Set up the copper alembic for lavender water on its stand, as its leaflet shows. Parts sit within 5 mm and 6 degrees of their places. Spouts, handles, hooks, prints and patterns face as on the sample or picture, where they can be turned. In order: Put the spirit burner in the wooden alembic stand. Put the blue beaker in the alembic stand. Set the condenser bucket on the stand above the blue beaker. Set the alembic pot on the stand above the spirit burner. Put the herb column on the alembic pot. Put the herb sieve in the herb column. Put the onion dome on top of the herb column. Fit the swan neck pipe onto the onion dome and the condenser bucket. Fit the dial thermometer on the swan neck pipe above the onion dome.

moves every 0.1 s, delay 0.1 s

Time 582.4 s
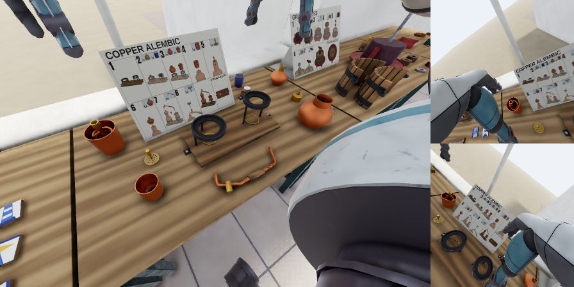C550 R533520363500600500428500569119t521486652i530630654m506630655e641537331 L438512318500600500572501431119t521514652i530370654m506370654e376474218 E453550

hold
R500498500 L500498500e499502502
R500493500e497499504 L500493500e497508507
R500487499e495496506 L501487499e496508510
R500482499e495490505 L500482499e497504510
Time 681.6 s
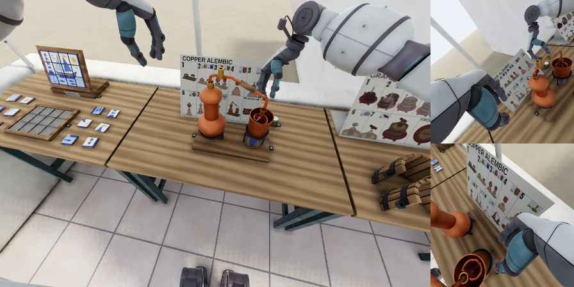C554 R554597384486575436472559576044t521525653i533590655m510590655e627543301 L451548367500600500448500415029t521467653i534417655m509417655e344532289 E505555

R522522505519500496500
R520523504519499497500
R520525504518499497500
R520526504518500497500
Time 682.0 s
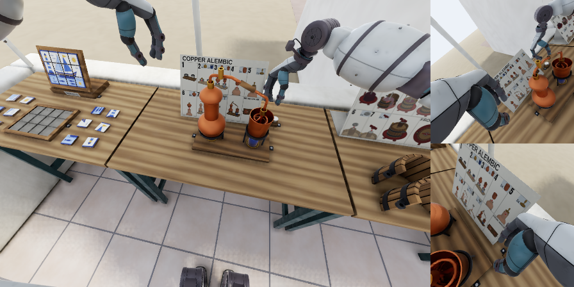C554 R565609387492592461474535590044t521525653i533590655m510590655e640547288 L451548367500600500448500415029t521467653i534417655m509417655e344532289 E505555

R519527504518500496500e520508473
R517526503518499496500e517507476
R515523503516499497500
R513520502513500498500
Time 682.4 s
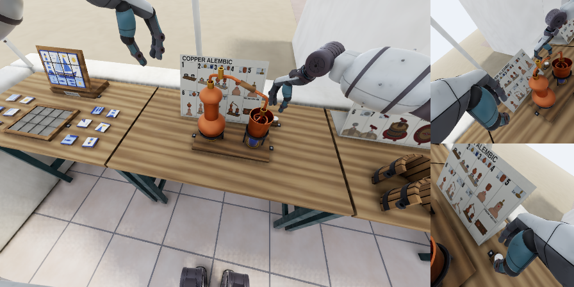C554 R573619390498599486474513596044t521525653i533590655m510590655e646551278 L451548367500600500448500415029t521467653i534417655m509417655e344532289 E505555

R510517501511500498500
R506511500507500499500
R503506501503500500500
R501502501501500500500
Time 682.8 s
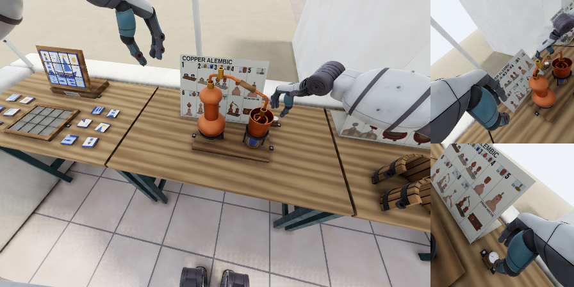C554 R577625391500600499474500597044t521525653i533590655m510590655e649553273 L451548367500600500448500415029t521467653i534417655m509417655e344532289 E505555

R500501500
hold
hold
R500502500t500501500i501499500
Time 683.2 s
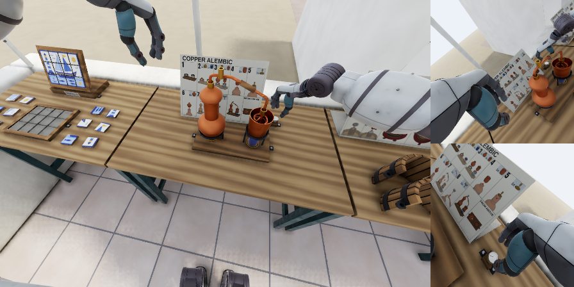C554 R577626391500600500474500597044t521525653i533590655m510590655e649554273 L451548367500600500448500415029t521467653i534417655m509417655e344532289 E505555

R500509500t500498500i501502500m500503500
R500518499t500496500i500504500m500504500
R500524499
R500525500i500502499
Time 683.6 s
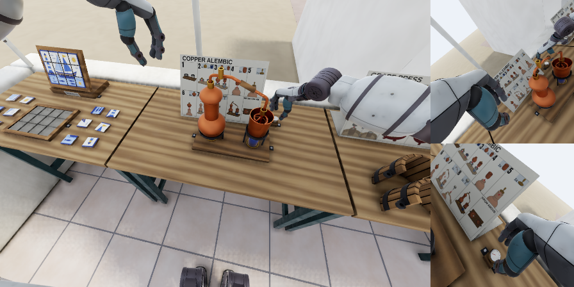C554 R577631391500600500474500597049t521523653i534593655m510593655e649555273 L451548367500600500448500415029t521467653i534417655m509417655e344532289 E505555

R499522500e498505501
R498516499e498504501
R499508499
hold
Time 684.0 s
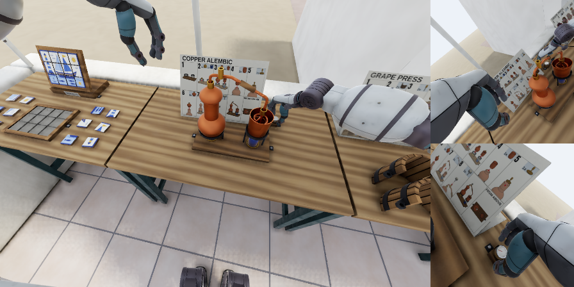C554 R576639390500600500474500597051t521522653i534594654m510594655e647559274 L451548367500600500448500415029t521467653i534417655m509417655e344532289 E505555

hold
R500500500t500503500i500499500m499498500
Rt500506500i500496500m499494500
hold
Rt500505500i500496500m500495500
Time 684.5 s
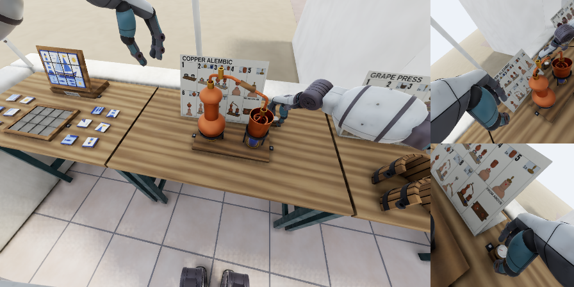C554 R576639390500600500474500597043t521527653i534591654m509589655e647559274 L451548367500600500448500415029t521467653i534417655m509417655e344532289 E505555

Rt500504500i500496500m500495500
Rt500504500i500496500m500495500
Rt500504500i500496501m500494500
Rt500504500i500496501m500494500
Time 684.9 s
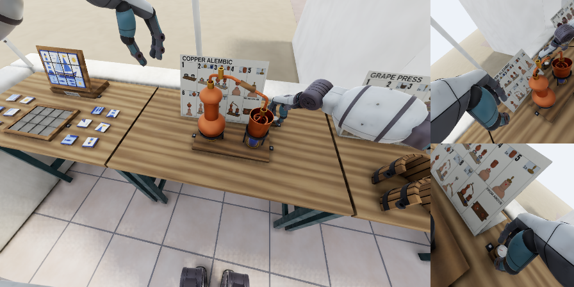C554 R576639390500600500474500597033t521531653i534586655m509583655e647559274 L451548367500600500448500415029t521467653i534417655m509417655e344532289 E505555

Rt500505500i500495500m500494500
Rt500500499i500493500m500499500
Ri500493499
Rt500499500i500494500
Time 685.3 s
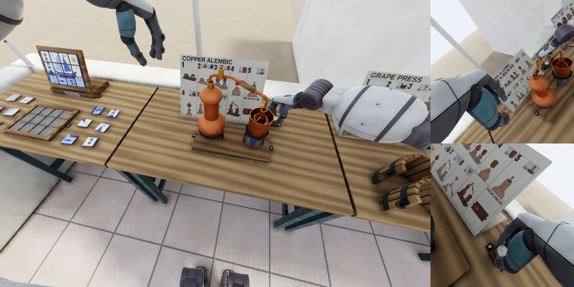C554 R576639390500600500474500597028t521532653i534579655m509581655e647559274 L451548367500600500448500415029t521467653i534417655m509417655e344532289 E505555

Rt500503500i500498500m500497499
Rt501510499i499497499m500495498
R500499500t501514497i499495498m500493497
R500493500t501512497m500494498
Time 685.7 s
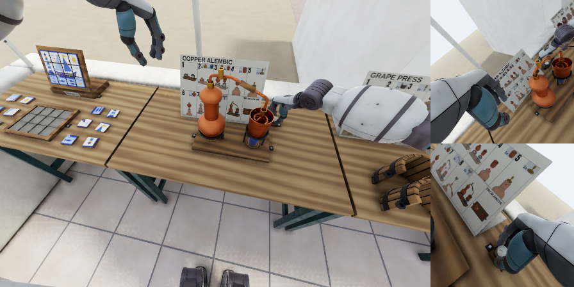C554 R576639390500600500474500597025t521533653i534578655m509579655e647559274 L451548367500600500448500415029t521467653i534417655m509417655e344532289 E505555

R500486500t501513497i499493498m500493498
R500477500
R499471499
R493461497t501513497m500492497e504484500
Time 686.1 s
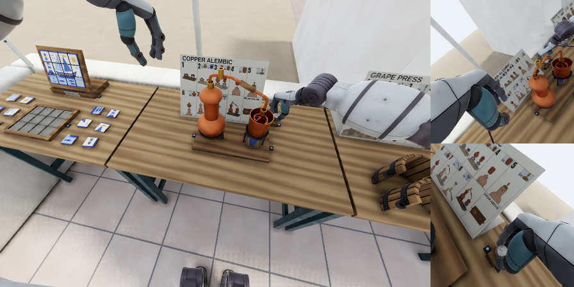C554 R576630390500600500474500597025t522533653i534578655m509579655e648556273 L451548367500600500448500415029t521467653i534417655m509417655e344532289 E505555

R487456495t501514497e503482502
R480452493t501515496i499493498e501481505
R477452491t501517496i499492498m499491497
R475452491
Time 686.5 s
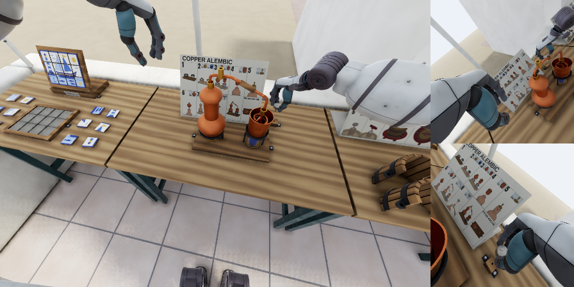C554 R569611388500600500474500597024t522533653i534578655m509579655e649548274 L451548367500600500448500415029t521467653i534417655m509417655e344532289 E505555

R473453490
R471455490
R469456489e493483514
R468458488e492480515
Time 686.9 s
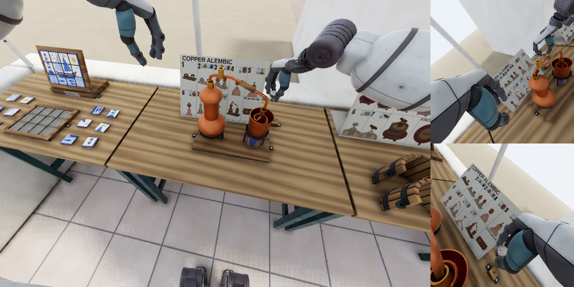C554 R556591383500600500474500597024t522534653i534578655m509579655e647542279 L451548367500600500448500415029t521467653i534417655m509417655e344532289 E505555

R467459488
R466460488
R464461487
R464462487
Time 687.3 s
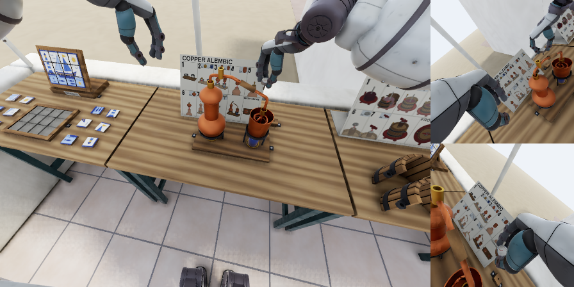C554 R542574378500600500474500597024t522534653i534578655m509579655e642535287 L451548367500600500448500415029t521467653i534417655m509417655e344532289 E505555

R463462487e482480521
R462463487e480478522
R462463486e478477522
R461465486
